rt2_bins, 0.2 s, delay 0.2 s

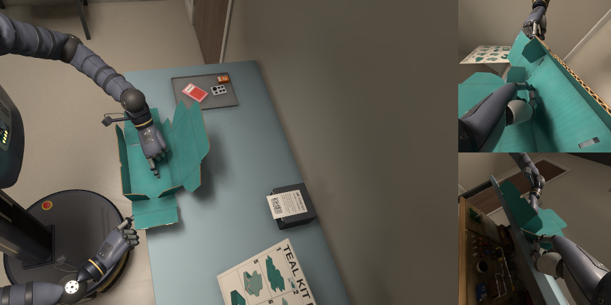R 355 -215 849, 69 22 -69, 41 67 62, 0, tips 33 78 95, 29 108 122, 5 40 64, -10 38 59, -22 38 55. L 459 28 873, 30 -3 -95, -5 100 -5, 0, tips 33 -78 95, 29 -110 121, 6 -40 64, -10 -38 59, -22 -38 55. Camera 429 -511 1873, 24 45 -86, 96 -25 14

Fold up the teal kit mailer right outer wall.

0 130 141 140 126 144 144 255 128 128 128 128 129 128 128 128 128 128 128 128 128 128 128 128 128 128 128 128 128 255 128 128 128 128 128 128 128 128 128 128 128 128 128 128 128
